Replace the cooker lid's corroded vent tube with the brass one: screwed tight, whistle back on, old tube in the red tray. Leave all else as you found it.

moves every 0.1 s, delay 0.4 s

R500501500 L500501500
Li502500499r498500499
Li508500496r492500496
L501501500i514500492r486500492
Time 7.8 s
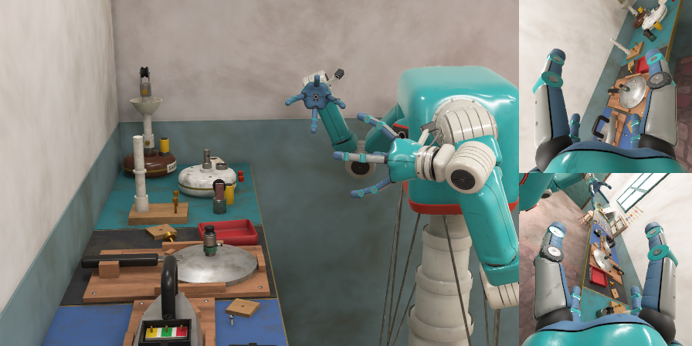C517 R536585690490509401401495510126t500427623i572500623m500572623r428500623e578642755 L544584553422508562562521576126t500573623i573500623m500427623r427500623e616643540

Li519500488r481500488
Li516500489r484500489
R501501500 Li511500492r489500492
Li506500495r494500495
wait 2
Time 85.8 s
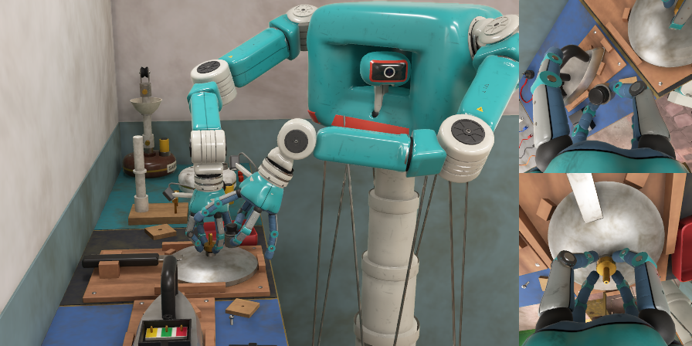C517 R471638578500600500580500560031t500478623i521500623m500522623r478500623e471565648 L487617534448585495491500600021t500516623i575500622m500481622r425500622e587576535

Rt500507497i489500495m500488495r511500495
Rt500519489i472500482m500470482r528500483
R500501501t500523484i465500475m500463474r534500475
R500501501m500465475
Ri467500477r532500477
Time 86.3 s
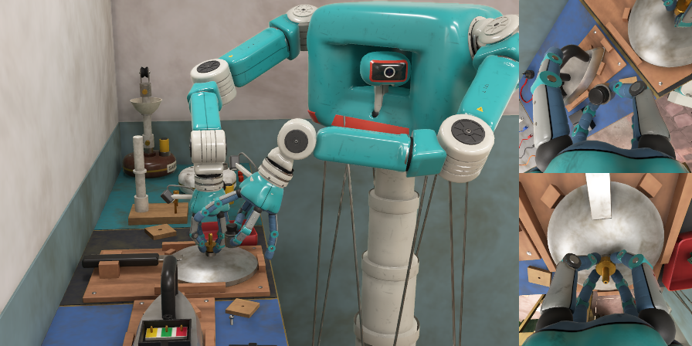C517 R472638578500600500572501569025t500482624i519500624m500520624r481500624e471565648 L487617534448585495491500600021t500516623i575500622m500481622r425500622e587576535

Rt500522486
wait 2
R500501500500514500500
R500501501500530500500
R501501501500543501500e500500500
R501502501500551501500
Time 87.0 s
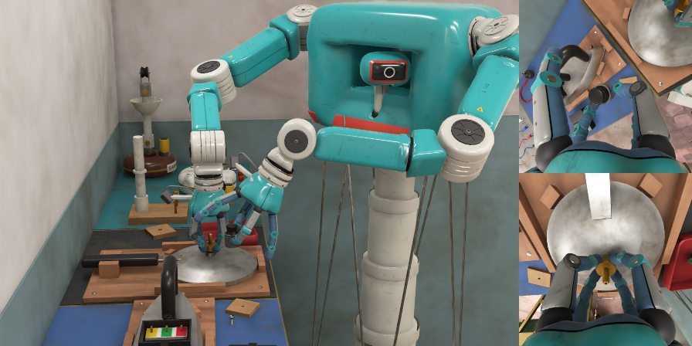C517 R471638578500600500573500569021t500484622i517500623m500518623r483500623e471565648 L487617534448585495491500600021t500516623i575500622m500481622r425500622e587576535

R501502501500554500500
R501502501499555500500t500523485i466501475m500464474r533501475
R501502501499555500500t500526482i463501470m500461469r537501470
R501502501500555500500t500528479i460501465m500459464r539501466
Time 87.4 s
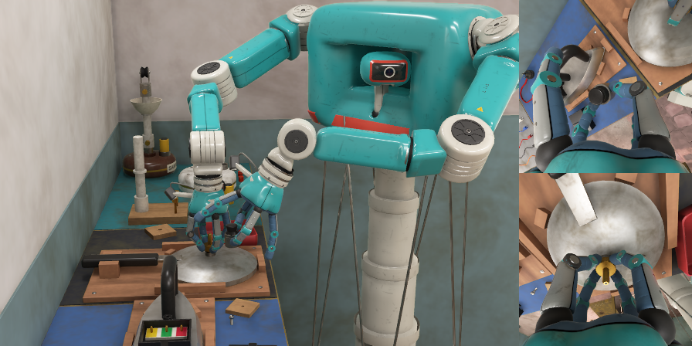C517 R471639578500600500593500536021t500484622i517500623m500518623r483500623e471565648 L487617534448585495491500600021t500516623i575500622m500481622r425500622e587576535

R501502501500556500500t500529478i459501463m500458462r540501464e502503500
R501502501500556501500r540501464
R501502501500555501500i459501464r540501464
R501502501500555500500
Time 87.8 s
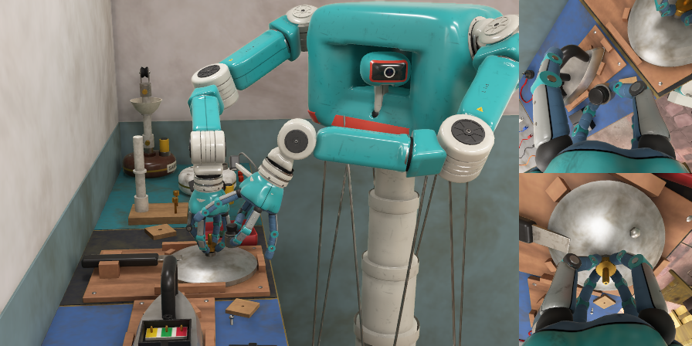C517 R471639578500600499590500457021t500484622i517500623m500518623r483500623e472568649 L487617534448585495491500600021t500516623i575500622m500481622r425500622e587576535

R501502501500555500500
R501502501500555500500
R501502501500556501500
R501502501500556501500e503506501
